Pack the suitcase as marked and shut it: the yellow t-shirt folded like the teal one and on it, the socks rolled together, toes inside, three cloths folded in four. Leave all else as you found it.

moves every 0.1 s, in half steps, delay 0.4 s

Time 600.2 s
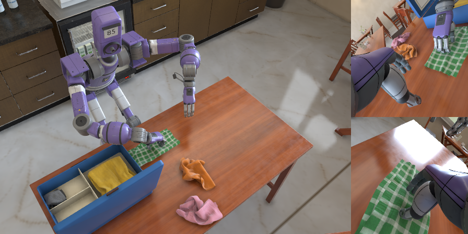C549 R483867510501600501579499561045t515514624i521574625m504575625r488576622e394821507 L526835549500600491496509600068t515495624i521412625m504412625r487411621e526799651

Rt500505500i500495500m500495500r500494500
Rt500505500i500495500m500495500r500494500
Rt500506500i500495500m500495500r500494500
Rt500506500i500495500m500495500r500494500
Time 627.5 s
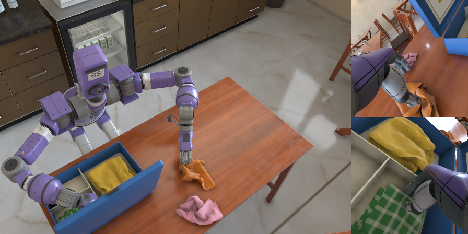C549 R409857412484598487578520559017t515531624i521562625m504562625r487563622e335809433 L520835473500600491496509600068t515495624i521412625m504412625r487411621e520797575

R497464501496500505500
R496460500495500507500
R490458498494500509500
R484462496494500509500
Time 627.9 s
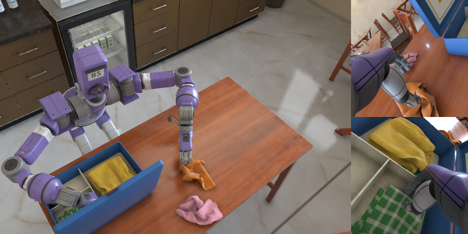C549 R409855412483598487578521559017t515531624i521562625m504562625r487563622e335808433 L520835473500600491496509600068t515495624i521412625m504412625r487411621e520797575

R479464494495500507500
R474466490495500507500e490480504
R476472490495500507500
R481480493
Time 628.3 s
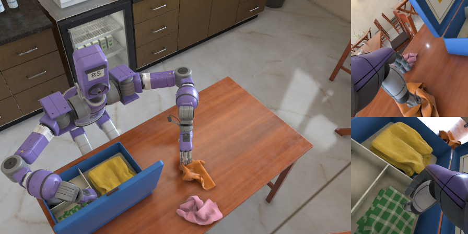C549 R407846412478596483576528558017t515531624i521562625m504562625r487563622e336805433 L520835473500600491496509600068t515495624i521412625m504412625r487411621e520797575

R490492494499500502500
hold
R500500500
hold
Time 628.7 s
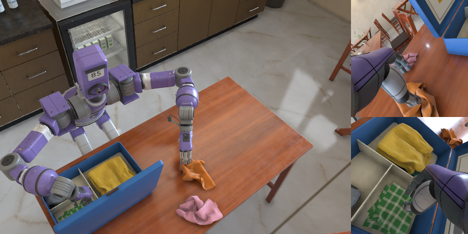C549 R402839410474594479575533557017t515531624i521562625m504562625r487563622e334802433 L520835473500600491496509600068t515495624i521412625m504412625r487411621e520797575

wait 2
R502500501501508498500t500494500i500506500m500507500r500507500
R503500499501516496500t500488500i500512500m500512500r500510500
R501500498502524494500t500483500i500517500m500514500r500516500
R500502496501530492500t500482500i500518500m500516500
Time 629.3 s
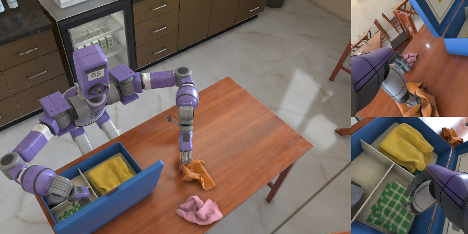C549 R401839409473594479575534557017t515531624i521562625m504562625r487563622e334802433 L520835473500600491496509600068t515495624i521412625m504412625r487411621e520797575

R499502497501532492500t500482500i500518500m500517500r500517500
R501502498501532492500t500482500i500518500m500519500r500519500
R501502496502530490500t500484500m500518500r500519500
R501504496504530491500t500489500i500509500r500513499
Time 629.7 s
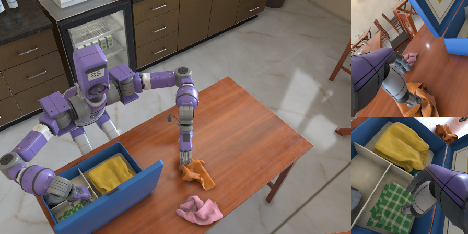C549 R401839409474595484583531547043t515518624i521576625m504575625r487576622e332803435 L520835473500600491496509600068t515495624i521412625m504412625r487411621e520797575

R501504498503532493500i500505500
R501504498501532492500m500501500
R501504498501530492500
R501506498501530492500
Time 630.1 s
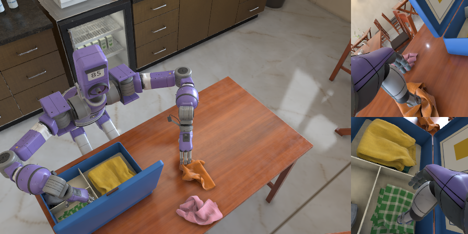C549 R402839409477597490593525528082t515499624i521595625m504595626r487595622e328803436 L520835473500600491496509600068t515495624i521412625m504412625r487411621e520797575

R501506498502530490500
R501504498502532490500
R500504500500532494500
R502506501498532495500
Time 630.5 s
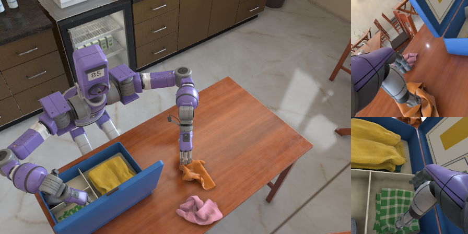C549 R402840408482598498598518503092t515493624i521600625m504600625r487601621e323804439 L520835473500600491496509600068t515495624i521412625m504412625r487411621e520797575

R503508499496530494500
R501508498496530494500
R500508500498532495500
R502508501498532495500
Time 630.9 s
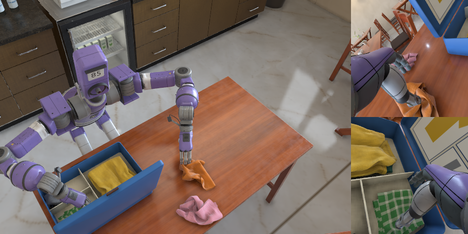C549 R402842408488599502597513479092t515493624i521600625m504600625r487601621e319804442 L520835473500600491496509600068t515495624i521412625m504412625r487411621e520797575

R502510501496532494500
R502512501496532494500
R502514501498532495500
R500516500498530495500
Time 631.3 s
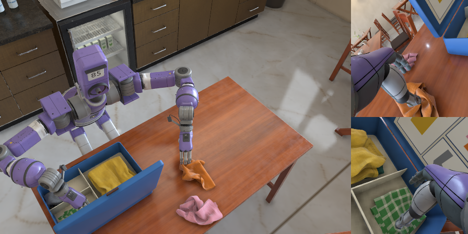C549 R403843408492600502591508459092t515493624i521600625m504600625r487601621e317804444 L520835473500600491496509600068t515495624i521412625m504412625r487411621e520797575

R500516500498530495500
R500518500498530495500
R500530500497522497500
R500540500498510499500
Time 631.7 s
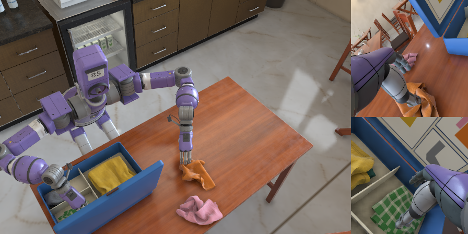C549 R404846408497600502577503436092t515493624i521600625m504600625r487601621e315804446 L520835473500600491496509600068t515495624i521412625m504412625r487411621e520797575

R500550500500504500500
R500554500500504500500
R500546500500504500500
R500534500498504499500
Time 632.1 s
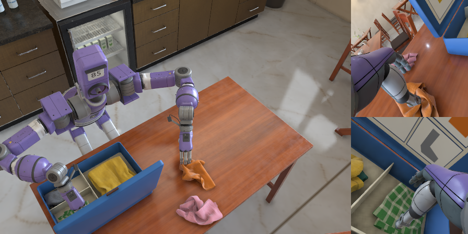C549 R404852408500600500564500423092t515493624i521600625m504600625r487601621e314805446 L520835473500600491496509600068t515495624i521412625m504412625r487411621e520797575

R500524500
R500516500
hold
R500504500
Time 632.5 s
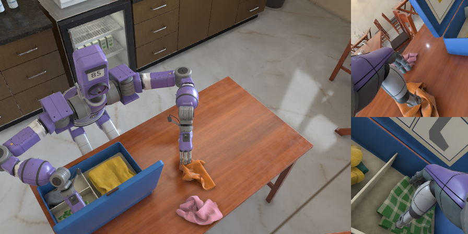C549 R404862408500600500561500421092t515493624i521600625m504600625r487601621e315807446 L520835473500600491496509600068t515495624i521412625m504412625r487411621e520797575

hold
hold
hold
R503500503
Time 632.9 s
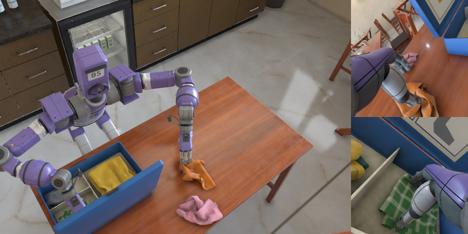C549 R404865408501600499561499420092t515493624i521600625m504600625r487601621e315808446 L520835473500600491496509600068t515495624i521412625m504412625r487411621e520797575

R507500505
R510500508
R510500508
R511500509
R512500507
R512500507
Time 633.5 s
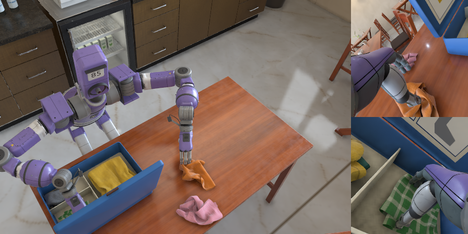C549 R405865409501600499561499420092t515493624i521600625m504600625r487601621e316808445 L520835473500600491496509600068t515495624i521412625m504412625r487411621e520797575

R511500509
R510500508
R507500505
hold
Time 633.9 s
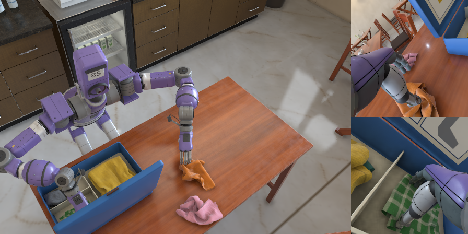C549 R407865411501600499561499420092t515493624i521600625m504600625r487601621e318809444 L520835473500600491496509600068t515495624i521412625m504412625r487411621e520797575

hold
hold
R500498500
R500496500
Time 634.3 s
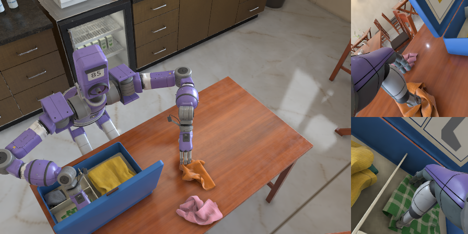C549 R409865412501600499561499420092t515493624i521600625m504600625r487601621e319810443 L520835473500600491496509600068t515495624i521412625m504412625r487411621e520797575

R500490500
R500482500502500501500
R500476500506496502500
R500470496507494505500
R499462493508494507500
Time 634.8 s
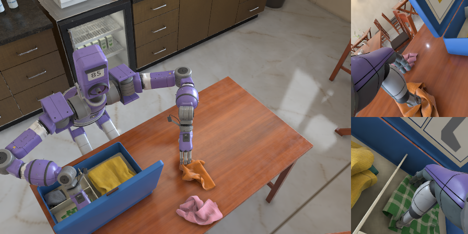C549 R409864412501600499561499421092t515493624i521600625m504600625r487601621e318809443 L520835473500600491496509600068t515495624i521412625m504412625r487411621e520797575

R497454490508494507500
R497444490508494507500
R496440490508494507500
R496446490509494506500
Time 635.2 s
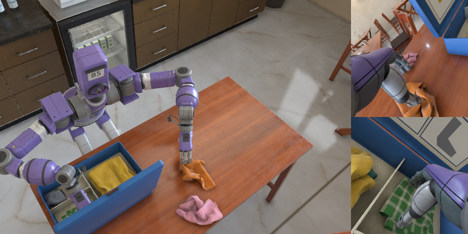C549 R409859412498600503563503422092t515493624i521600625m504600625r487601621e319808443 L520835473500600491496509600068t515495624i521412625m504412625r487411621e520797575

R497462492507496505500
R498478495
hold
hold
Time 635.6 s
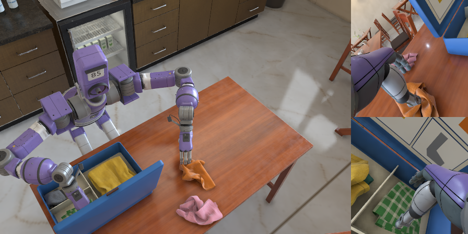C549 R407845410492599509566512426092t515493624i521600625m504600625r487601621e322806440 L520835473500600491496509600068t515495624i521412625m504412625r487411621e520797575

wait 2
R504480510499498497500t500503500i500497500m500498500r500496500 L507496492498496499500t500497500i500503500m500503500r500503500
R509460525497496497500t500509500i500492500m500492500r500491500 L513492484498494499500t500491500i500509500m500508500r500509500
R515446536495494496500t500512500i500488500m500488500r500487500 L518488477496490500500t500488500i500512500m500512500r500512500
R521440543494492493500t500511500i500489500m500488500r500487500e509480495 L522488472494488500500t500499500i500503500m500504500r500506500
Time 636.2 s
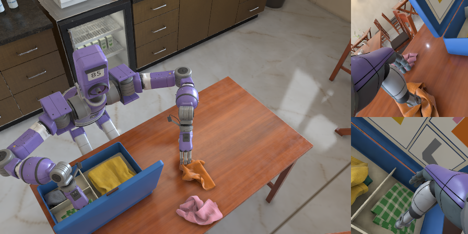C549 R407842409490599510567514427092t515493624i521600625m504600625r487601621e323805439 L520835473500600491496509600068t515495624i521412625m504412625r487411621e520797575

R527446550494490493500t500511500i500489500m500488500r500487500 L525488469494488498500t500495500i500502500m500501500r500505500
R532458550494490493500t500512500i500489500m500488500r500487500 L523488470496488499500t500499500i500502500m500502500
R535472551494490493500t500511500i500489500m500488500r500494500 L518488471496488499500t500496500i500505500m500505500r500504500
R540482551494490493500t500508500i500495500m500495500r500495500 L518490471494488498500t500496500r500502500
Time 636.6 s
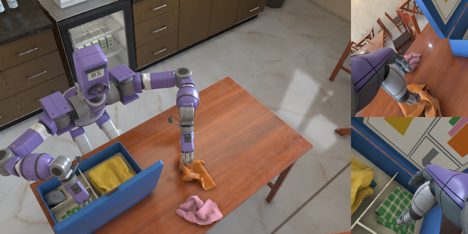C549 R410833415493599507570510429073t515503625i521590626m504591625r487591621e324803439 L523833469501599489490511599050t515486624i521421625m504421625r487421622e521797572

R547486556495490491500t500502500i500496500m500496500r500497500 L515490469494490498500t500496500m499500500
R550490557495490491500t500502500 L510490470494490498500t500499500i500501500m500501500
R554492559493490491500t500502499i500496499m500497499e549490479 L509490467494490498500t500498500i500502500
R555494557495490491500t500501500i500499500m500499500 L506492468494490500500t500494499i500504499m500503499
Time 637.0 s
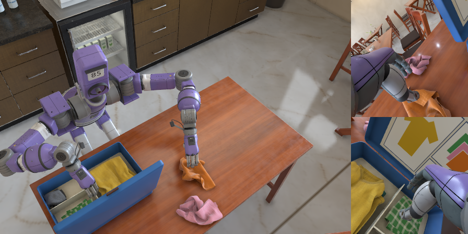C549 R417825426498600502575503434046t515516625i521577626m504577626r487578621e329801436 L528830462503599486482514597045t515484624i521424625m504424625r487424622e521796566

R548496547496492494500t500501500 L503494476494492500500t500499500i500501500m500501500
R536498534497494497500 L501494481496494499500i500499500
R519498518499496497500 L500496489
R504500506
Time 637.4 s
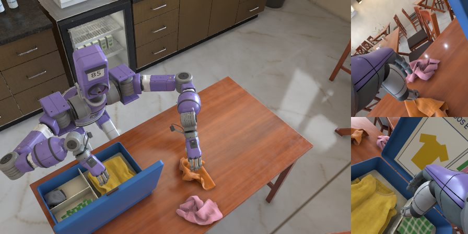C549 R427823437504600498579496439041t515518624i521574625m504574625r487575621e337800432 L530829456505598483475518595041t515482624i521426625m504425625r487425622e521795562

hold
hold
R501500498
hold
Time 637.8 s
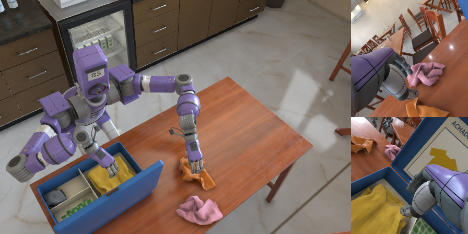C549 R435822445507600495582492443040t515519624i521574626m504574626r487575621e346799429 L530827451506598480471521593039t515480624i521426625m504426625r487425622e521795558

B500501500
B501504500
B502509500
B503513500
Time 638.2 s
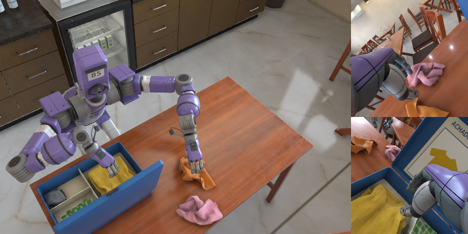C549 R435822445507600496582492443040t515519624i521574626m504574626r487575621e346799429 L530827451506598480471521593039t515480624i521426625m504426625r487425622e521795558

B504517500
B505521500
B506525501
B507528501
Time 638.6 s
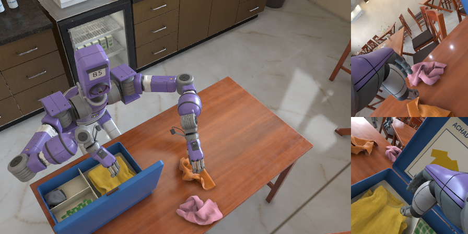C549 R438822446507600496582492443040t515519624i521574626m504574626r487575621e349799431 L533827453506598480471521593039t515480624i521426625m504426625r487425622e524795560

B508531500
B508533500
B509535500
B509537501
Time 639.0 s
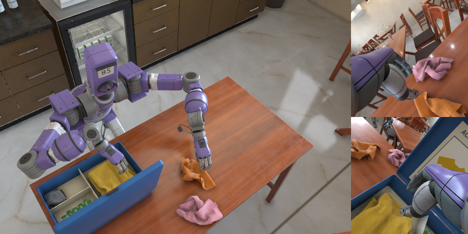C549 R448822450507600496582492444040t515519624i521574626m504574626r487575621e359799435 L544827458506598480471521593039t515480624i521426625m504426625r487425622e534795564

B509537501
B509537500
B509537500
B509536500
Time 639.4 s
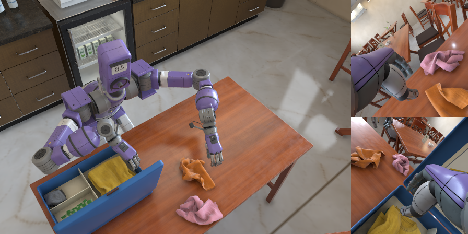C549 R461822456507600496582492443040t515519624i521574626m504574626r487575621e370799440 L556827463506598480471521593039t515480624i521426625m504426625r487425622e544795569

B509535501
B508533501
B507530500
B507527500
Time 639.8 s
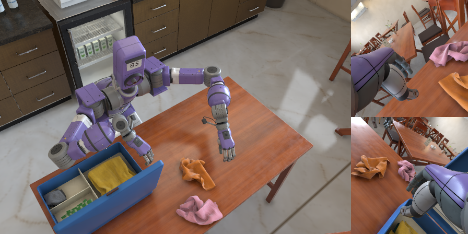C549 R478822463507600496582492444040t515519624i521574626m504574626r487575621e389799448 L574827471506598480471521593039t515480624i521426625m504426625r487425622e564795577

B506524500
B505520500
B504517500
B503512501
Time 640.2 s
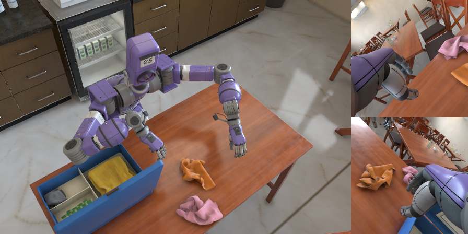C549 R491822469507600496582492444040t515519624i521574626m504574626r487575621e402799453 L587827476506598480470521593039t515480624i521426625m504426625r487425622e576795583

B502508501
hold
hold
hold
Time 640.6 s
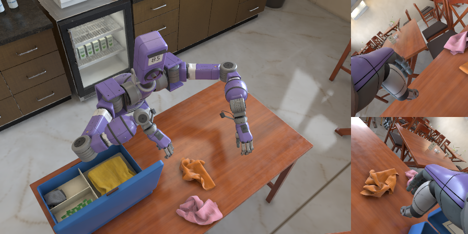C549 R499822472507600496582492444040t515519624i521574626m504574626r487575621e409799456 L594827480506598480470521593039t515480624i521426625m504426625r487425622e584795586

L500500500
hold
hold
hold
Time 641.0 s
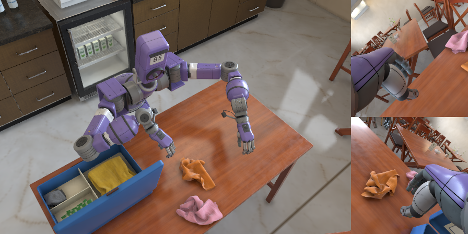C549 R499822473507600496582492444040t515519624i521574626m504574626r487575621e410799457 L595827480506598480470521593039t515480624i521426625m504426625r487425622e584795587

L488506482498502499500
L474514464498504499500
L461522447496508499500
L452526437494510500500
L451526435494508500500
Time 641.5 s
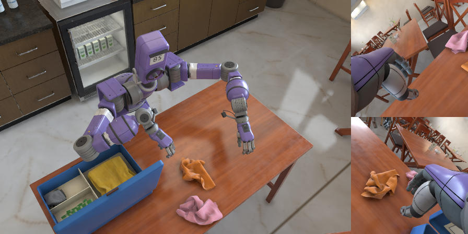C549 R499822473507600496582492444040t515519624i521574626m504574626r487575621e410799457 L595827480506598480470521593039t515480624i521426625m504426625r487425622e584795587

L452526433494508498500e487506441
L450526432494510498500
L450526432494510498500
L450528432494508500500
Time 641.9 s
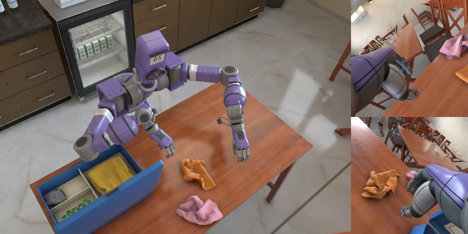C549 R499822473507600496582492444040t515519624i521574626m504574626r487575621e410799457 L587832469506597477475524594039t515480624i521426625m504426625r487425622e584797578

L453526436494508500500
L462522450496508499500
L472514463496506499500e483504467
L486506481
